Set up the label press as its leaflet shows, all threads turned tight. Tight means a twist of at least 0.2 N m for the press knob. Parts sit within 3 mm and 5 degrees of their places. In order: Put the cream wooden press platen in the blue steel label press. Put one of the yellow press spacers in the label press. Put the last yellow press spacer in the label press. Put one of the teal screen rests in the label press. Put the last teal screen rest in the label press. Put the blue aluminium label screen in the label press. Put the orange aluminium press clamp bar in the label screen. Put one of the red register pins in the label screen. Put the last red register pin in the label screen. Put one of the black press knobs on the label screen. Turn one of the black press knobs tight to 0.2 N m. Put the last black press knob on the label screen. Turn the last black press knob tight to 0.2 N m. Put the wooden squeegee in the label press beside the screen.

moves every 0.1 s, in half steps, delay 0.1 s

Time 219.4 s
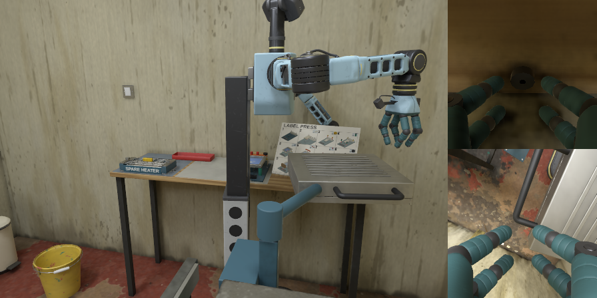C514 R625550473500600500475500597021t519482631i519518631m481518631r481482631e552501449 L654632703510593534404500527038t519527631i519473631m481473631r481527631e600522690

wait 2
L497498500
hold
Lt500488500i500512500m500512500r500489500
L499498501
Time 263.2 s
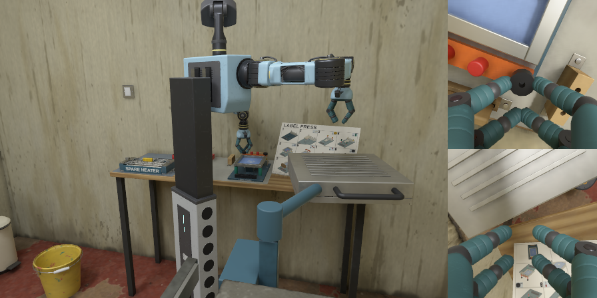C514 R620550576500600500415500553021t519482631i519518631m481518631r481482631e584501508 L528618714500600500400500491018t518517630i519482631m481494627r481504626e469514718

L496498498500480500500t500499500i500499500m500499500r500499500
L490498496500444500500t500502500i500498500m500498500r500502500e496494502
L484500494498404500500t500504500i500496500m500496500r500504500
L480500490498374500500t500506500i500494500m500491502r500512502
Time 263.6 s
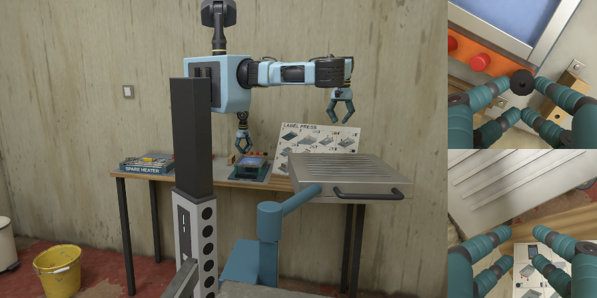C514 R620550576500600500415500553021t519482631i519518631m481518631r481482631e584501509 L527618714500600500404500474023t518519631i519480631m481491627r481506627e468514718

L480500486500360500500t500507500i500493500m500489503r500514503
L482498480500356500500i500497500m500489503r500513503
L484498480500356500500t500501500m500492502r500509502
L490500476500356500500t500498500i500501500m500495501r500506501
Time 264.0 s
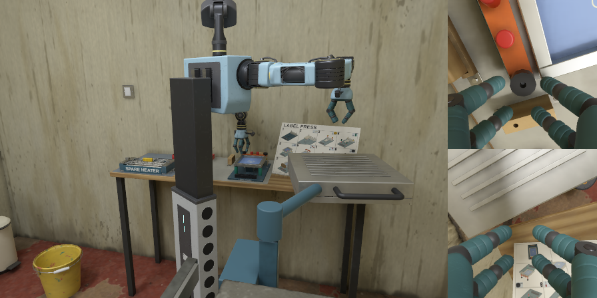C514 R620550576500600500415500553021t519482631i519518631m481518631r481482631e584502509 L524618712500600500450500413036t518526631i519474631m481480630r481519630e465514718

L496500478500354500500m500497501r500504501e496508498
L500500476500354500500i500501500e502506498
L506498478500354500500m500498500
L510500480500356500500m500499500
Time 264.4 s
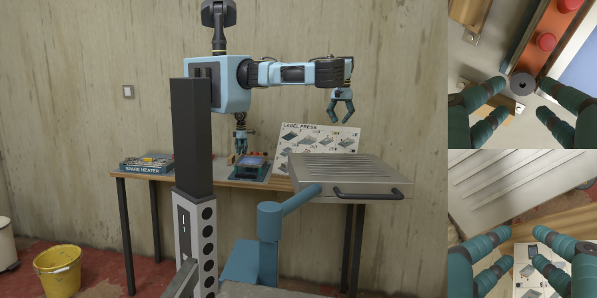C514 R620550576500600500415500553021t519482631i519518631m481518631r481482631e584502509 L524618708500600500530500405033t518524631i519475631m481477631r481524631e464516718

L512500482500356500500
L516498486502356500500
L518498490500354500500
L520500494500354500500
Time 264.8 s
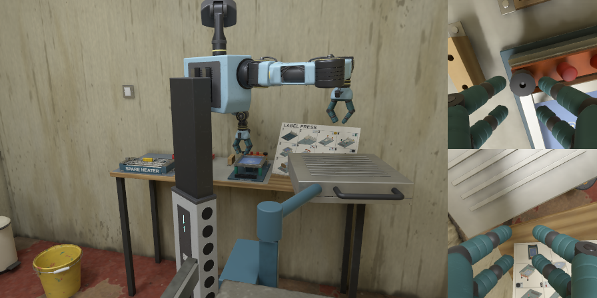C514 R620550576500600500415500553021t519482631i519518631m481518631r481482631e584501509 L526618705500600500591500458033t518524631i519475631m481476631r481524631e464518717

L520500498500362500500e514512496
L512500500500402500500
L506498500500446500500
hold
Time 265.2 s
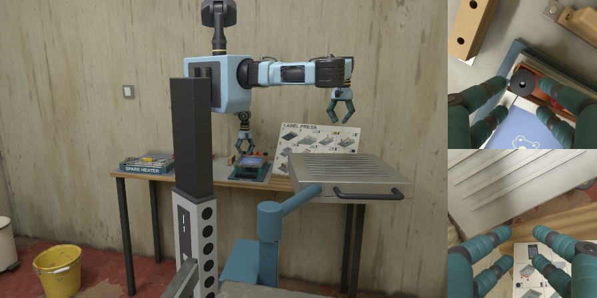C514 R620550576500600500415500553021t519482631i519518631m481518631r481482631e584501509 L529618705500600500597500526033t518524631i519475631m481476631r481524631e466521716

hold
L498500498
hold
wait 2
L498500500500502500500t500494500i500506500m500506500r500494500
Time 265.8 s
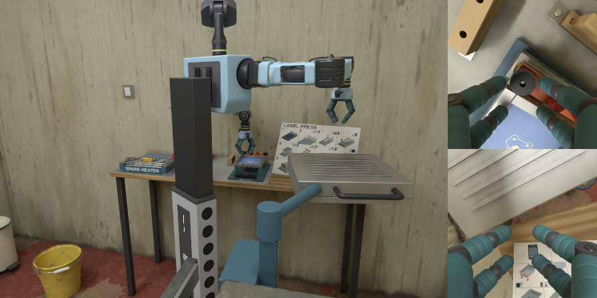C514 R620550576500600500415500553021t519482631i519518631m481518631r481482631e584501509 L530618705500600500595500531033t518524631i519475631m481476631r481524631e466521716

L496500500500504500500t500496499i500507498m500506498r500494498
L496498500500508500500t500482493i500527489m500527489r500473489
L494498498500520500500t500496500i500505500m500504500r500496500
L490498498500556498500t500502501i500497501m500500502r500500502
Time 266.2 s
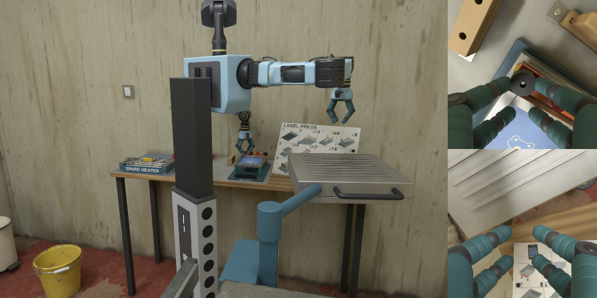C514 R620550576500600500415500553021t519482631i519518631m481518631r481482631e584501509 L529618705500600499596501528020t518519630i519482630m481490627r481509627e466521716

L482498498500596498500t500493498i500513496m500504500r500496500
L478500502500626498500t500476488i500537478m500530481r500471481
L476498506502638500500t500464476i500550457m500544459r500456459e494484504
L478498510502642500500t500464476i500549455r500462462e496482504
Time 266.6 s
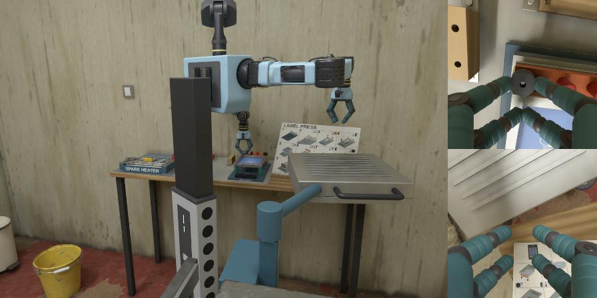C514 R620550576500600500415500553021t519482631i519518631m481518631r481482631e584501508 L527618705500600500594500466018t518517629i519483630m481495626r481505626e464519717

L480498514500644500500i500549456m500538463r500462464e496482504
L482496518500644500500e496484504
L486496520500644500500e498484504
L490496522500644500500m500537464e502484504
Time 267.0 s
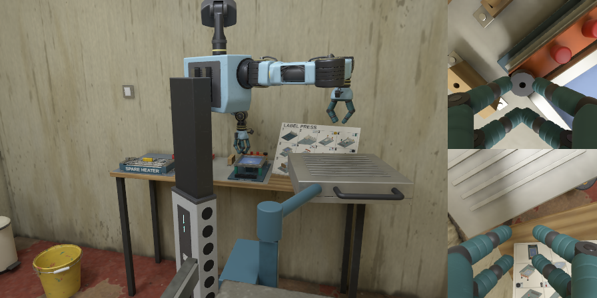C514 R620550576500600500415500553021t519482631i519518631m481518631r481482631e584501508 L524618707500600500548500412018t518517629i519483630m481495626r481504626e464517717

L496496522500644500500
L500496522500644500500
L506496522500644498500
L510496520498644498500
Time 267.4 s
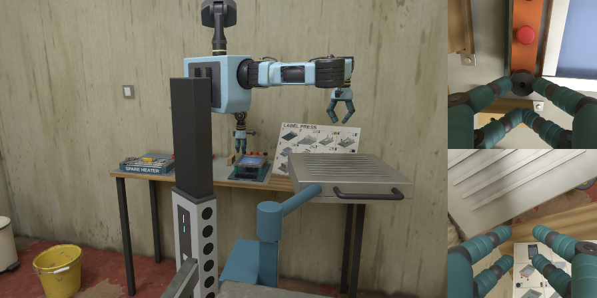C514 R620550576500600500415500553021t519482631i519518631m481518631r481482631e584502508 L524618711499600500469500405018t518517629i519483630m481495626r481504626e464515718

L514496516500644500500
L516496512500644500500e526492500
L518496508500638500500t501465478e526488500
L512496504500600500500
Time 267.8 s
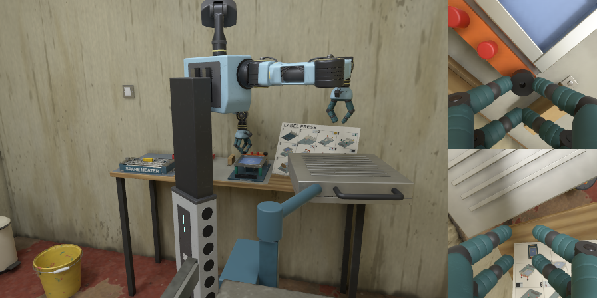C514 R620550576500600500415500553021t519482631i519518631m481518631r481482631e584502508 L526618714500600500409500458018t518517629i519483630m481495626r481504626e467514718

L506496502
Lt499466478i500549457m500537465r500463465
hold
hold
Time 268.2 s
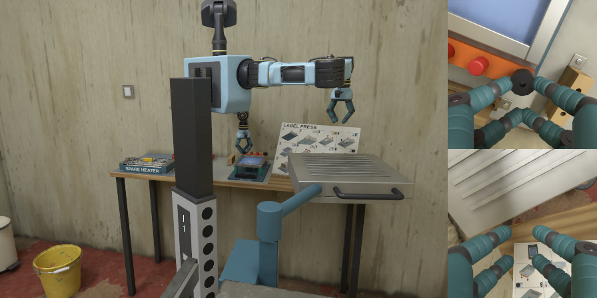C514 R620550576500600500415500553021t519482631i519518631m481518631r481482631e583502508 L528618714500600501400500490018t519517629i519483630m481495626r481504626e469513718

hold
L496496500498494500500t501481491i500531483m500522485r500478485
L494496498498482500500t501500500i500499500m500500499r500499500
L488496496500444500500t500502500i500498500m500498500r500502500
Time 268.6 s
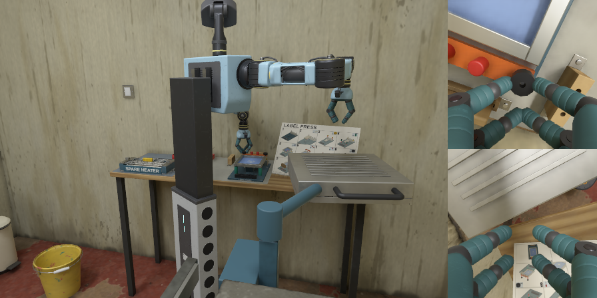C514 R620550576500600500415500553021t519482631i519518631m481518631r481482631e584502508 L528618714500600500401500489018t518517629i519483630m481495627r481505626e469513718

L482498494500404500500t500504500i500496500m500497500r500504500
L480498490500374500500t500504500i500497500m500497500r500504500
L480500486500362500500
L484500482500358500500t499500500i500499500
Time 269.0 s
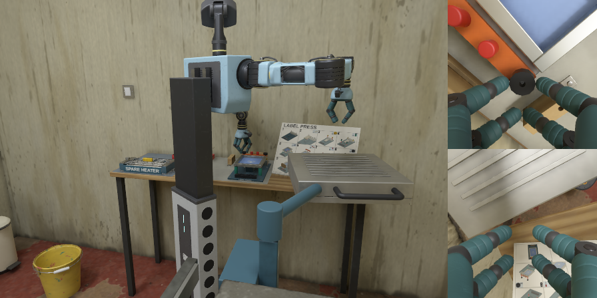C514 R620550576500600500415500553021t519482631i519518631m481518631r481482631e584502508 L525618713500600500426500432028t518522630i519478631m481491627r481509627e466514718

L486500480500356500500t500499500i500499500m500492502r500508502e488508498
L492498476500354500500t500500501i500499500m500489503r500511503e492508498
L496498476500354498500t501502501i500498500m500489503r500511503e496508498
L500500476500354498500m500492502r500508502e498510498
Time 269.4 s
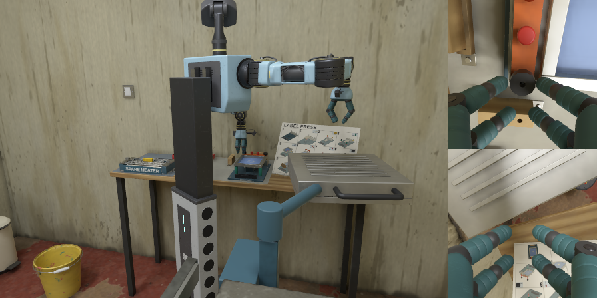C514 R620550576500600500415500553021t519482631i519518631m481518631r481482631e584501509 L524618710499600500489500401029t518522630i519477631m481483629r481517629e464515718

L504500478500356500500m500495501r500505501
L508500480500356500500m500497501r500504501
L512498482500356500500m500498501
L516498486500354500500
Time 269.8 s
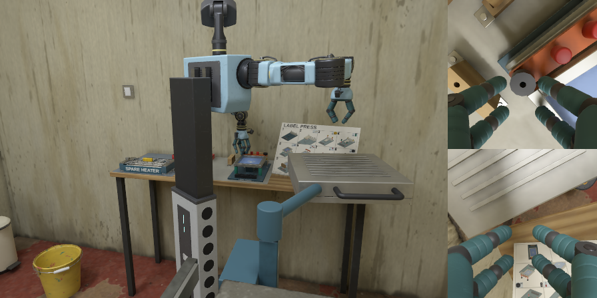C514 R620550576500600500415500553021t519482631i519518631m481518631r481482631e584501509 L525618706500600500566500425032t519524631i519476631m481477631r481523631e464517717

L520498490500354500500e514516496
L520500494500354500500e516514496
L520500498500362500500e514512496
L514500500500402500500
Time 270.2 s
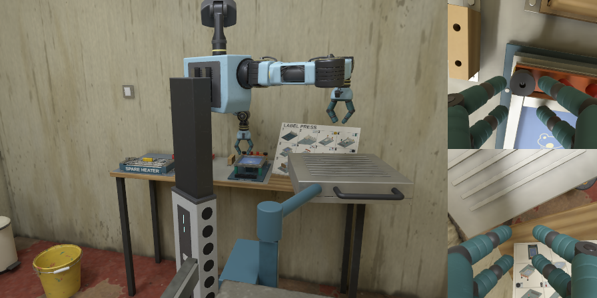C514 R620550576500600500415500553021t519482631i519518631m481518631r481482631e584501509 L528618705500600500600500498032t519524631i519476631m481476631r481524631e465520717

L506498500500446500500
hold
hold
hold
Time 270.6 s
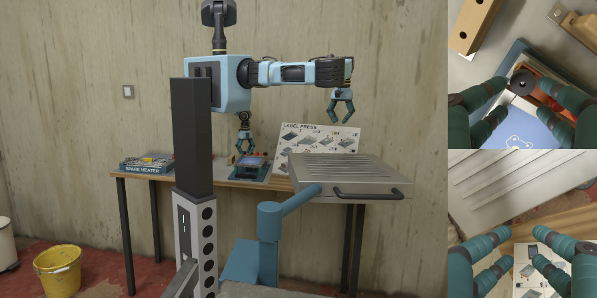C514 R620550576500600500415500553021t519482631i519518631m481518631r481482631e584501508 L530618705500600500595500531032t519524631i519476631m481476631r481524631e466521716

hold
L498500498500502500500t500490500i500510500m500505500r500490500
L498500498500504500500
L496500498500510500500t500496500i500504500m500505500r500495500
L494500498500520500500t500503500i500499500m500505500r500496500
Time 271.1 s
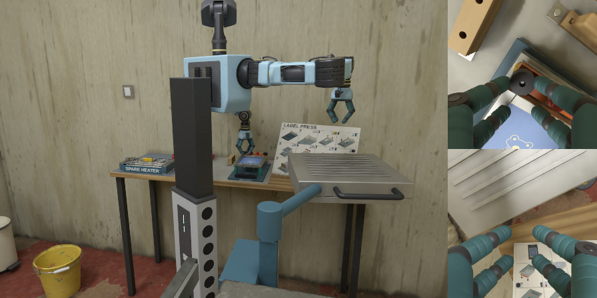C514 R620550576500600500415500553021t519482631i519518631m481518631r481482631e584501508 L530618705500600500595501530022t519518631i519481631m481480631r481517631e466521716

L488500498500556498500m500505500
L482500500500596498500t500491497i500513496m500511496r500489496
L478498502500626498500t500474488i500536480m500532481r500467480
L476498506500638500500t500463477i500549460m500544461r500455460e494480506
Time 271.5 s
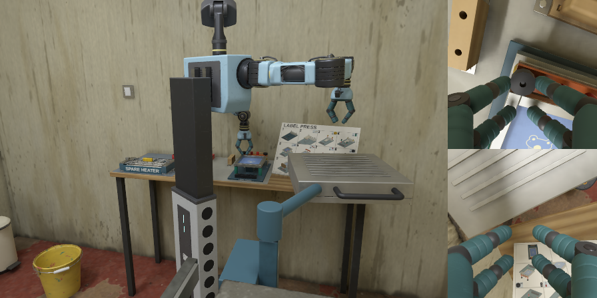C514 R620550576500600500415500553021t519482631i519518631m481518631r481482631e584501508 L528618705500600500600500495021t519519631i519482631m481488629r481510629e465520716

L478498510500642500500t499462475i500550455m500538464r500462463
L480498514500644500500t499465477i500548458m500535468r500465467
L482498518500644500500t500466479i500548461m500534470r500466469
L486498520500644498500i500547462m500534471r500467470
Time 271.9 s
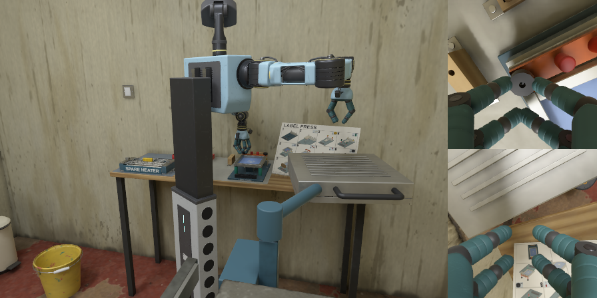C514 R620550576500600500415500553021t519482631i519518631m481518631r481482631e584501508 L525618706500600500565500424018t518517630i519483631m481494626r481503626e464517717

L490496522500644498500t500467480
L496496522500644498500r500467471e506488502
L500496522500644500500e514486502
L506496522500644500500m500533472e516486502
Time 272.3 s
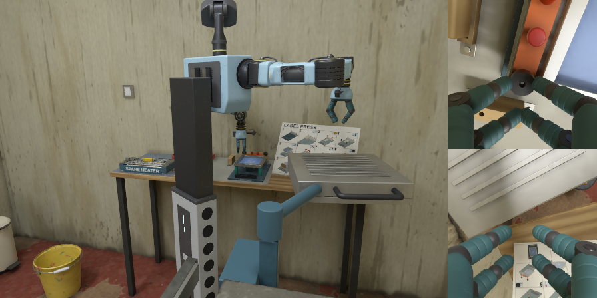C514 R620550576500600500415500553021t519482631i519518631m481518631r481482631e584501508 L524618710500600500489500401018t518517630i519483631m481494626r481504626e463516718

L510496520500644500500e518488502
L512496516500644498500e520494500
L516496512500644498500e522494500
L518496510500638500500
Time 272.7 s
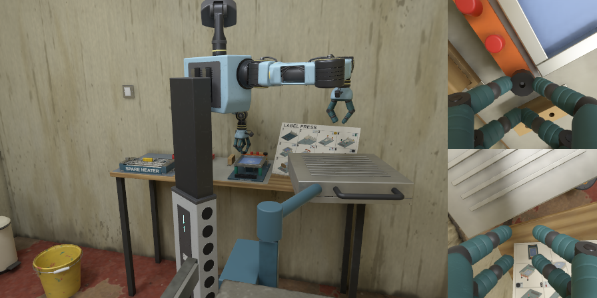C514 R620550576500600500415500553021t519482631i519518631m481518631r481482631e584501508 L526618713500600500414500449018t518517630i519483631m481494626r481503626e467513718

L512496506500600500500
L506496502t501468481i500547463r500468472
hold
hold
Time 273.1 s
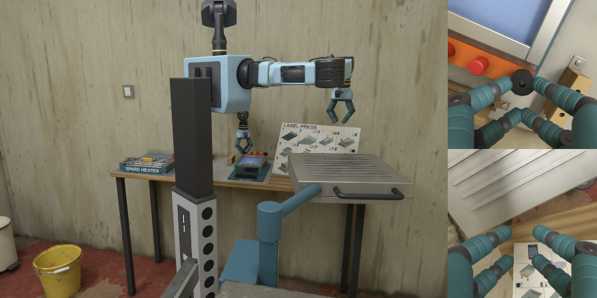C514 R620550576500600500415500553021t519482631i519518631m481518631r481482631e584501508 L528618714500600500401500490018t519517630i519483631m481494626r481504626e469513718

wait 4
L496494498
hold
hold
hold
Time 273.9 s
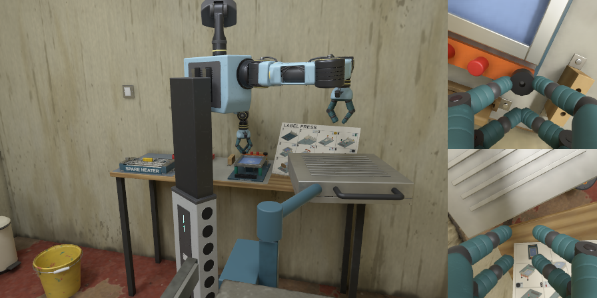C514 R620550576500600500415500553021t519482631i519518631m481518631r481482631e583501508 L528618714500600500400500490018t520517630i519483631m481494626r481504626e469513718

L496494498500496500500t499475487i500539475m500526481r500474480
L494494498500482500500t500491497i500515494m500510495r500490495
L488494496500444500500t500501500i500499500m500499500r500501500
L482496492500404500500t501503500i500497500m500497500r500503500
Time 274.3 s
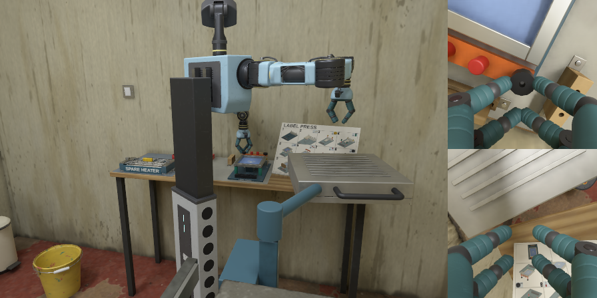C514 R620550576500600500415500553021t519482631i519518631m481518631r481482631e583501508 L527618714500600500401500485020t519517630i519482631m481493627r481504627e469513718

L480496488498374500500t500505500i500496500m500496500r500505500
L480498484498362500500t500507500i500495499m500489502r500513502e484504500
L482500484500356500500t499505501i500495500m500488504r500514504e486504500
L486500480500356500500t499501501i500497500m500489503r500513503e490504500
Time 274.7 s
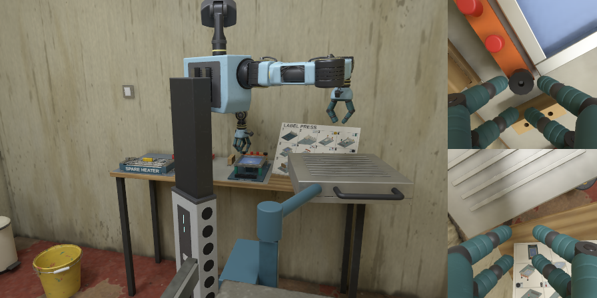C514 R620550575500600500415500553021t519482631i519518631m481518631r481482631e583501508 L525617712500600500434500425031t519524630i519477631m481486628r481513628e465514718

L492500478500354500500i500500501m500493502r500508502
L496500476500354500500t500499500i500501500m500495501r500505501
L500500476500354500500
L504498478500356500500
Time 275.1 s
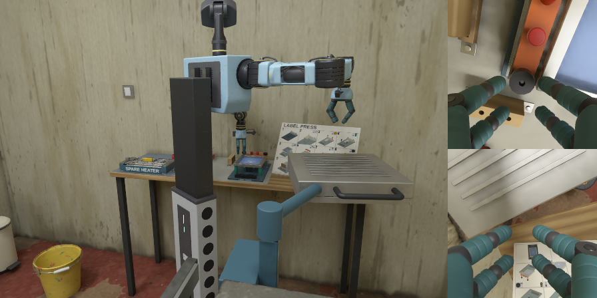C514 R620550576500600500415500553021t519482631i519518631m481518631r481482631e584502509 L524617709500600500510500401032t519524631i519475631m481477631r481523630e464515718

L508498480500356500500
L512500482500356500500
L516500486500356500500e512514496
L520500490500354500500e514512496
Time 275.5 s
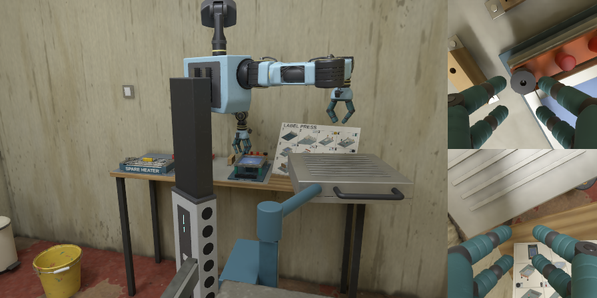C514 R620550576500600500415500553021t519482631i519518631m481518631r481482631e584501509 L526617705500600500586500449032t519524631i519476631m481476631r481523631e464518717

L520498494502354500500e516512496
L520498496502362500500e514514496
L514498500502402500500
L506500500500446498500
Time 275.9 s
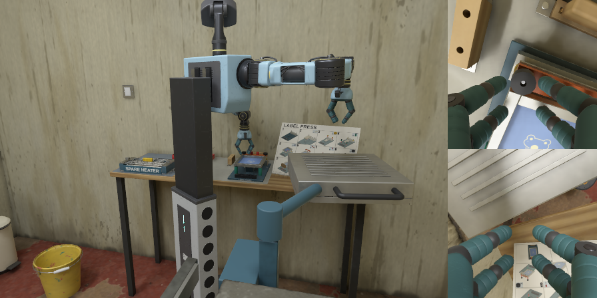C514 R620550576500600500415500553021t519482631i519518631m481518631r481482631e584501509 L529617705500600500599500516032t519524631i519476631m481476631r481523631e466520717

hold
hold
hold
L498498498500500500500
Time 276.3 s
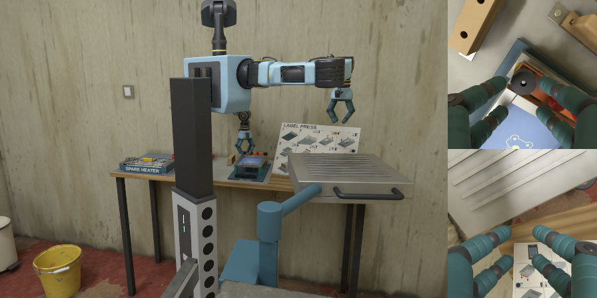C514 R620550576500600500415500553021t519482631i519518631m481518631r481482631e584501509 L529617705500600500595500531032t519524631i519476631m481476631r481523631e466521716

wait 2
L498500500500502500500t500490500i500510500m500510500r500491500
L498500500500504500500t500490497i500516495m500516495r500485495
L496500500500510500500t500497500i500503500m500503500r500497500
L494500498500520500500t500502500m500503501r500497501
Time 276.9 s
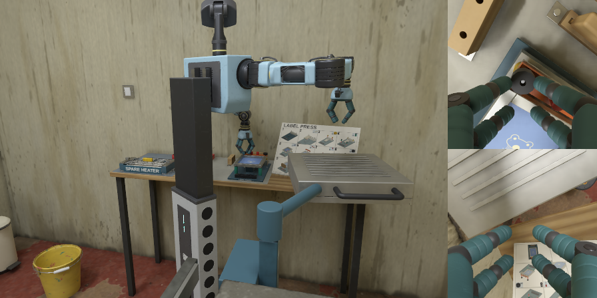C514 R620550576500600500415500553021t519482631i519518631m481518631r481482631e584501509 L530617705500600500595500530021t519519631i519482630m481486629r481514629e466521716

L488498498500552500500t500489497i500517494m500513496r500488496
L484498498500588500500t500473486i500539476m500536477r500465478
L480498500500614500500t500461474i500550455m500545456r500455457
L478498504500626500500t500463475i500549456m500537463r500463464e494484504
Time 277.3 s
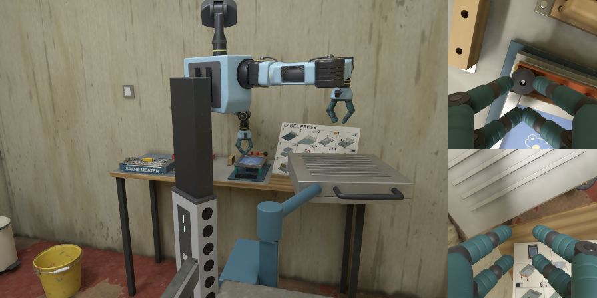C514 R620550576500600500415500553021t519482631i519518631m481518631r481482631e584501508 L528618705500600500599500489018t519517630i519483630m481496626r481505626e465520717

L478498508500628500500t500464477i500549457m500536466r500464466e494482504
L480498510500630500500t499465478i500549458m500535467r500464467e494482504
L482498514500630498500r500464468e494484504
L484498516500630498500r500465468
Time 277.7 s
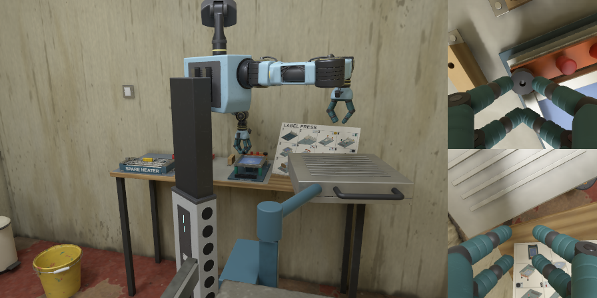C514 R620550576500600500415500553021t519482631i519518631m481518631r481482631e584501508 L525618706500600500566500425018t518517630i519483630m481496626r481505626e464517717

L488498518500630500500t500466479i500548459m500535468
L492496518500630500500r500465469
L496496520500632500500
L498498518500624500500
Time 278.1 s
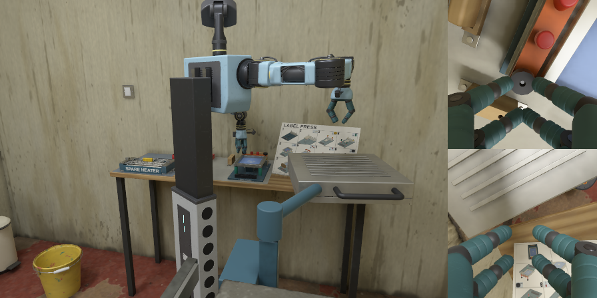C514 R620550576500600500415500553021t519482631i519518631m481518631r481482631e584501508 L523618709500600500507500400018t518517630i519483630m481496626r481505626e463515718

L500498512500590500500
L500498506500550500500
hold
hold
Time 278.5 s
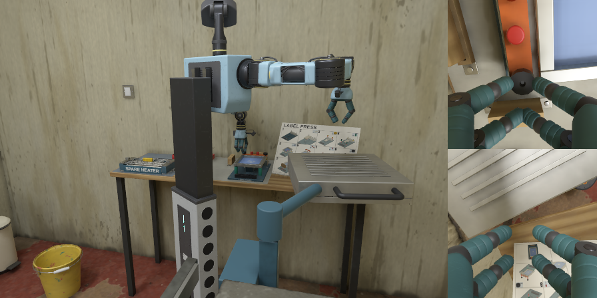C514 R620550576500600500415500553021t519482631i519518631m481518631r481482631e583501508 L524618711500600500460500408018t518517630i519483630m481496626r481505626e464515718

hold
hold
L498496500500510500500
L498496502500524500500e506490502
L502498506500558500500
